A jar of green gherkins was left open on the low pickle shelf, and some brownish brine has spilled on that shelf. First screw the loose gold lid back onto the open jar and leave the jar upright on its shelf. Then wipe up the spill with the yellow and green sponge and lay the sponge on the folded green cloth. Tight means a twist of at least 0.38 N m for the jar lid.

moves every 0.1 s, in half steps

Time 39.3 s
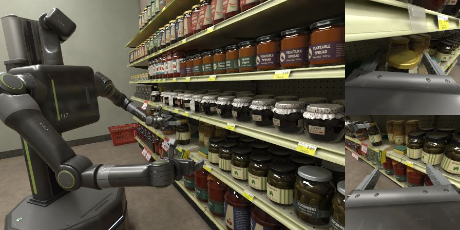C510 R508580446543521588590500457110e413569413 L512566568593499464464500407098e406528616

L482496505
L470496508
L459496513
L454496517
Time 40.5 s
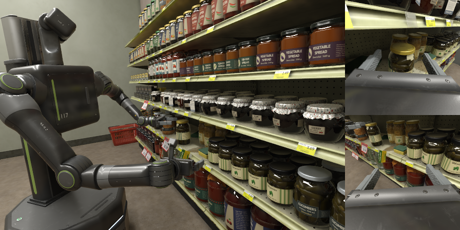C510 R508580446543521588590500457110e413569413 L499566573593500464464500407098e400517619

L496500485501496503500
L495502475501492506500
L495504465502488508500
L494508452502482511500
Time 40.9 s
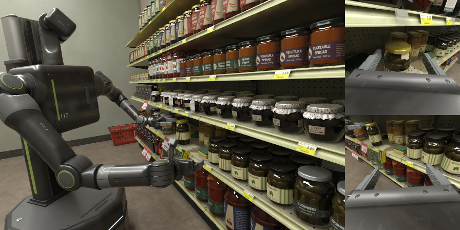C510 R508580446543521588590500457110e413569413 L498567568595504470470499405098e398520618

L494510442504480512500
L493510437504480515500
L493510437504480515500
L495512433503478517500
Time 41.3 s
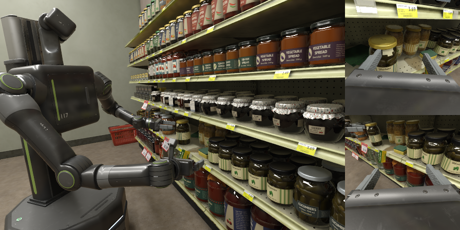C510 R508580446543521588590500457110e413569413 L497569555598514486486499401098e389542608

L501518432502478518500
L506522429502478521500
L513526424501478523500
L521528420500480522500
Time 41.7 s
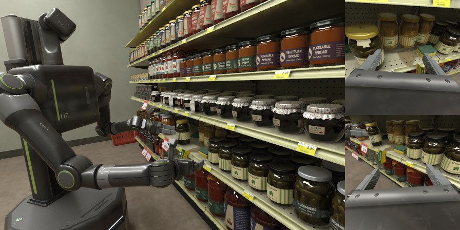C510 R508580446543521588590500456110e413569413 L499574539596529503504498400098e387574576

L528530420499480523500
L533534423497478525500
L537536426497478525500
L537536428496480524500
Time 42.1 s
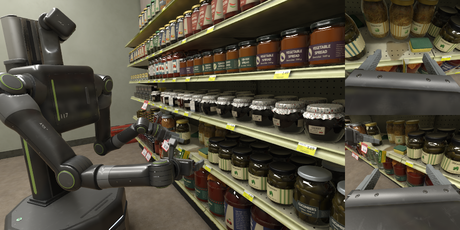C510 R508580445543521588590500456110e413569413 L506581522587545518521499402098e397587537

L538536434494484523500
L539536444495486521500
L541536455495486518500
L541534465494488515500
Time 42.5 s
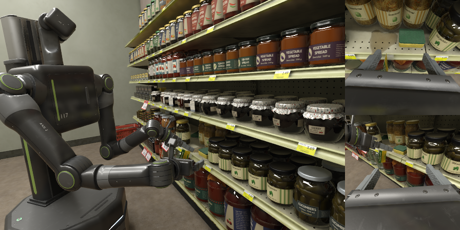C510 R508580445543521588590500456110e413569414 L515590509576559525532499405098e412587521

L538530477496492512500
L532526486497496508500
L525518493499498504500
L518512498
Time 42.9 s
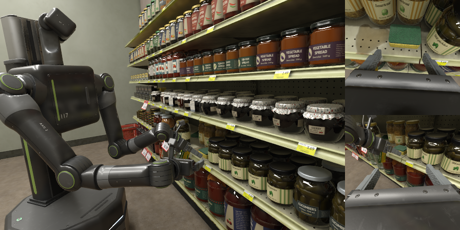C510 R508580445543521588590500456110e413569414 L523596505571565528536500407098e422585520

L511506502499500502500
L506502502
hold
hold
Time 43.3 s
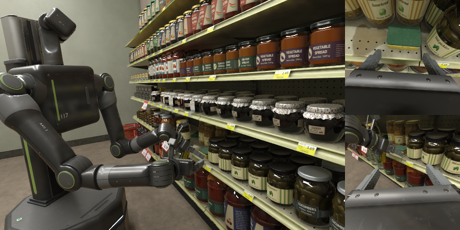C510 R508580446543521588590500457110e413569414 L525597505570566527536500407098e424585521

hold
hold
L497500501
hold
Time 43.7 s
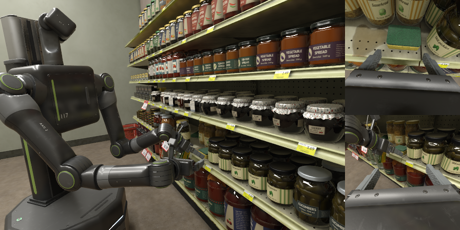C510 R508580446543521588590500457110e413569414 L524597505570566527536500407098e424585521

L500500500
hold
hold
hold
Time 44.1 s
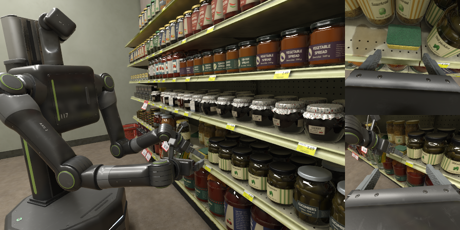C510 R508580446543521588590500457110e413569414 L525597505570566527536500407098e424585521

L501498503500500500512
L503500507
L504502512
L505504513
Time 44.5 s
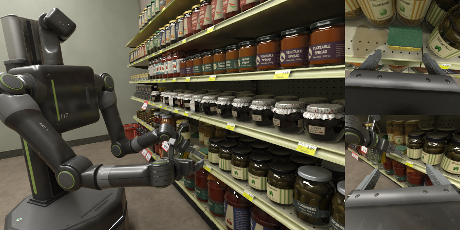C510 R508580445543521588590500457110e413569414 L525598507570566527536500407102e425585523

L508504513
L510502510
L514500507
L516502509
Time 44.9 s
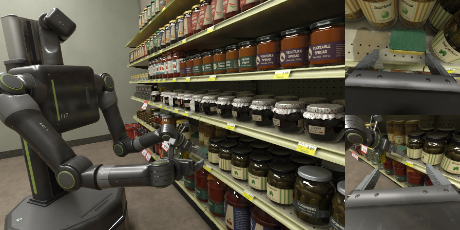C510 R508580446543521588590500457110e413569414 L528599509570566527536500407110e427585526

L513502506
L509500504
hold
hold
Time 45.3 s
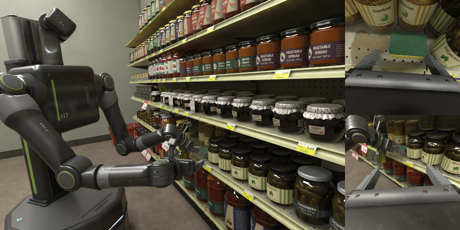C510 R508580446543521588590500457110e413569414 L530599510570566527536500407110e429585527

L500498500500500500474
hold
hold
hold
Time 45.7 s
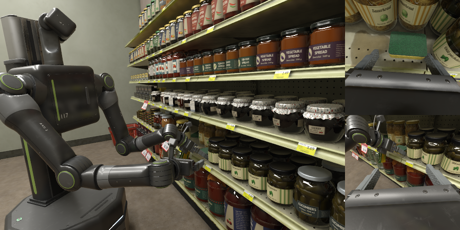C510 R508580446543521588590500457110e413569414 L530599510570566527536500407104e430584527

hold
hold
hold
hold
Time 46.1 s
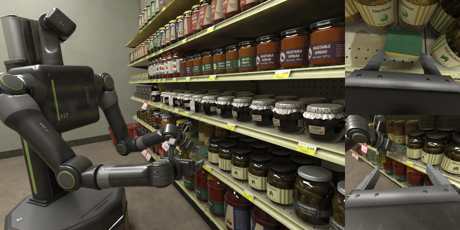C510 R508580446543521588590500457110e413569414 L530599510570566527536500407084e430584527

L498498499501500498512
hold
hold
hold
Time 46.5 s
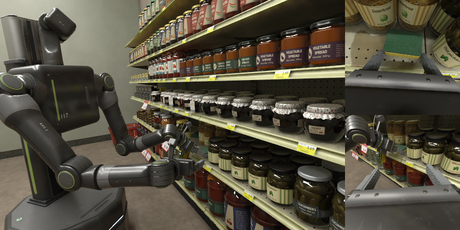C510 R508580446543521588590500457110e413569414 L530599510571565528536500407093e429585527

hold
hold
L502498501
L508496503
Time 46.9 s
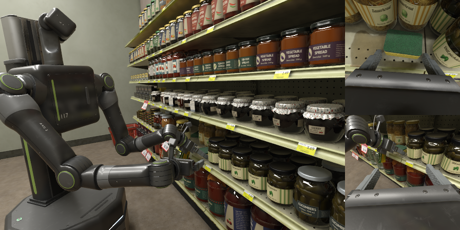C510 R508580446543521588590500457110e413569414 L530599510570565528536500407096e429585527

L514494505
L520494509
L524496511
L525496510
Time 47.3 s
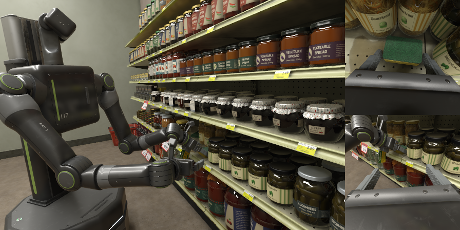C510 R508580446543521588590500457110e413569414 L535599512570565528536500407096e434583529

L522494508
L515496506
L509496504
hold
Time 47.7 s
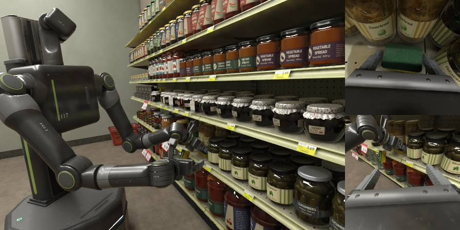C510 R508580446543521588590500457110e413569414 L539598513570565528536500407096e438582531

hold
L498498499500500500495
hold
hold
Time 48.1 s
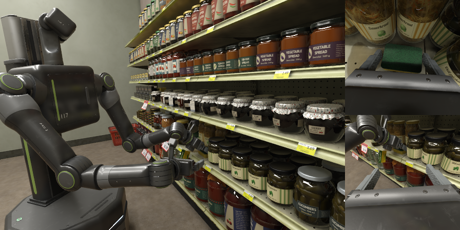C510 R508580446543521588590500457110e413569414 L539598513570565528536500407096e438582531

hold
L498498499498500499495
L498498499498500499495
L499498502500500500495
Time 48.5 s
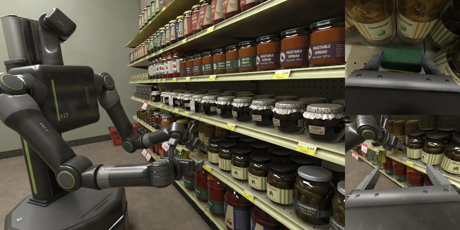C510 R508580446543521588590500457110e413569414 L539598513571565527536499407086e438582531

L499498502500500500495
L500498500500500500495
L498498499500500500495
L498498499500500500495
